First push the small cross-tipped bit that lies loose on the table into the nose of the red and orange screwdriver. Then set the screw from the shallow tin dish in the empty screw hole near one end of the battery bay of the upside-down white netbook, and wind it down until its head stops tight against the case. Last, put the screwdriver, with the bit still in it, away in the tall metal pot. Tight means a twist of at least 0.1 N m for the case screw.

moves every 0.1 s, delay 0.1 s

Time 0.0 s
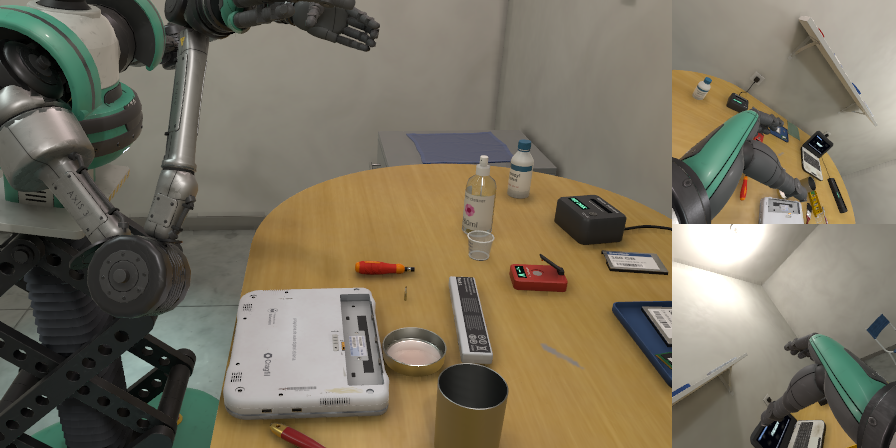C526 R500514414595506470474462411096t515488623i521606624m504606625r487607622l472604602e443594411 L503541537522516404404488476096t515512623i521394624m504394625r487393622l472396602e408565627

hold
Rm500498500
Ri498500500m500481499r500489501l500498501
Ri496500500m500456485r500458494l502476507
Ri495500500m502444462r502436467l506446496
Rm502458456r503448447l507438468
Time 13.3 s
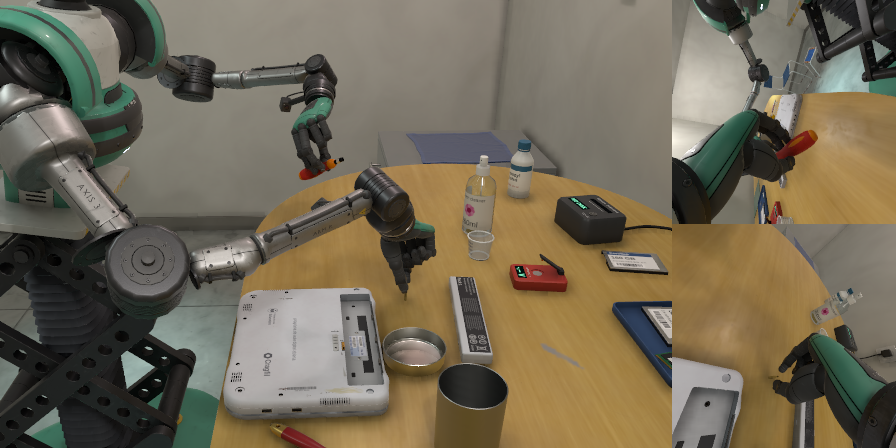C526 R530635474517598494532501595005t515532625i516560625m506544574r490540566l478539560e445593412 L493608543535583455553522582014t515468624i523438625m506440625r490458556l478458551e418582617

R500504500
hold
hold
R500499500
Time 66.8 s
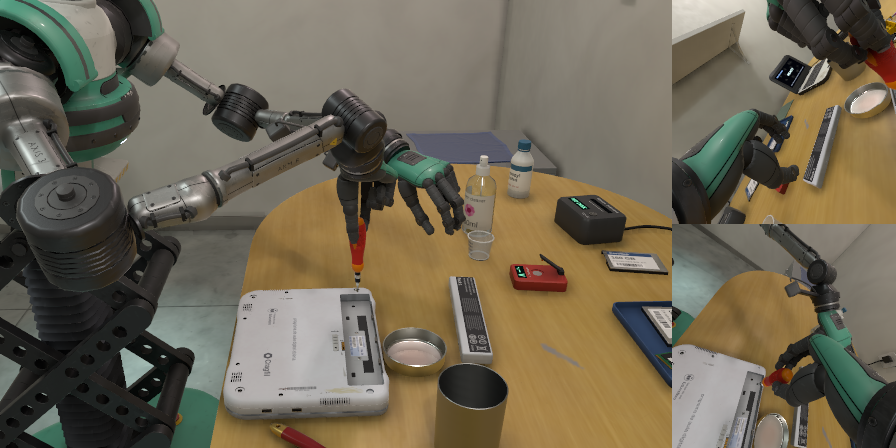C526 R509602458500600500523500597016t515530624i524561625m506562625r490543556l478542551e438567389 L543612482541588475451544575044t515483624i523424625m506424625r490460566l478461559e451589570

hold
hold
hold
hold
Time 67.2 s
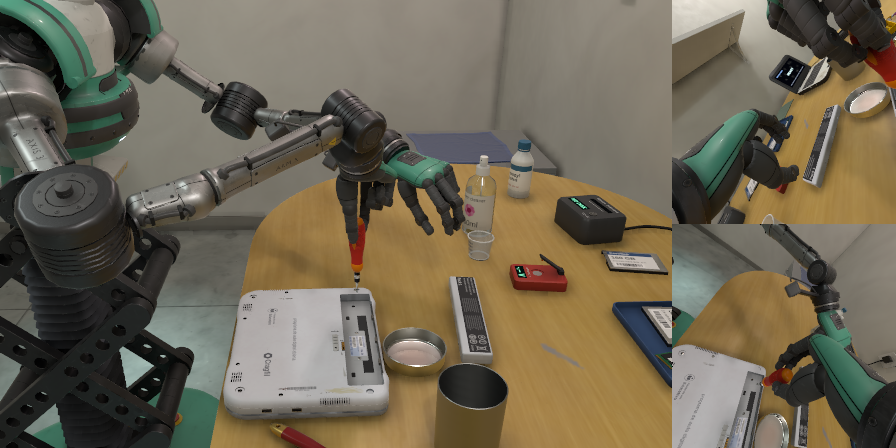C526 R509602458500600500523500597016t515530624i524561625m506562625r490543556l478542551e437567389 L543612483541588475451544575044t515483624i523424625m506424625r490460566l478461559e450588570

R501499498502503502500t501517495i499493498 L499499499499499499500
R503499496504507504500t501520494i498492498m500489496 L498500498499499497500
R505500493506511505500i498492497 L498502496498498496500
R506501491508515507500t501520493m499489495 L498504495498497496500
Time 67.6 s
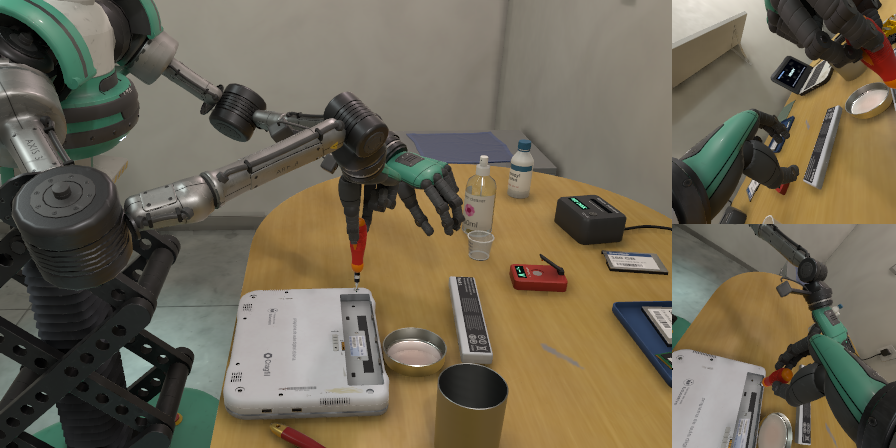C526 R509602457496600504530497595016t515530624i524561626m507563625r490543556l478542551e437567389 L543612482544586475451547574044t515483624i523424625m506424625r490460566l478461559e449589570

R506502489509517509500i498491497 L497505494498496495500
R507502488509519509500 L497505493497496494500
R506504488510519509500 L497506492497496494500
R504505488510519509500 L497507492497495494500
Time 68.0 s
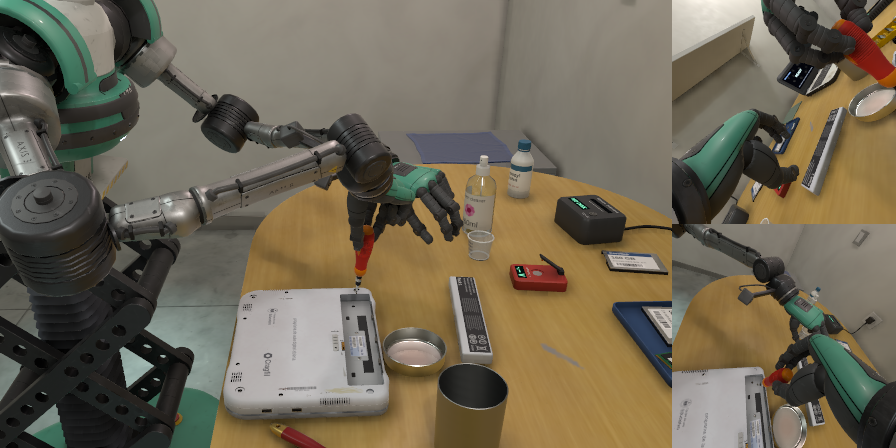C526 R512603453487597519554491583016t515531624i523561625m506562625r490543556l478542551e433567387 L542614479552582474451553569044t515483624i523424625m506424625r490460566l478461559e445594567

R503506488510519510500 L496507491497495493500
R502506488510520510500 L497508492497496493500
R501507488510520509500 L497508492497496495500
R499509489510519509500 L497509492498496496500
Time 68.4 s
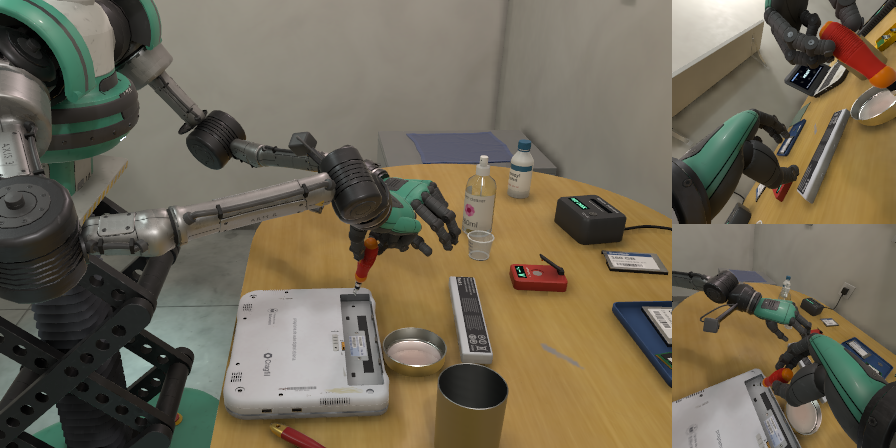C526 R513606449482591536575489566016t515530624i523561625m506562625r490543556l478542551e427567384 L541617476560576474452560564044t515483624i523424625m506424625r490460566l478461559e439601561

R498511489510519510500 L497509491499497496500
R497511489510519510500e484491491 L498510491499498496500
R495512490510519509500 L498509492498498497500
R495513491509519509500 L498508493498498497500e493503489
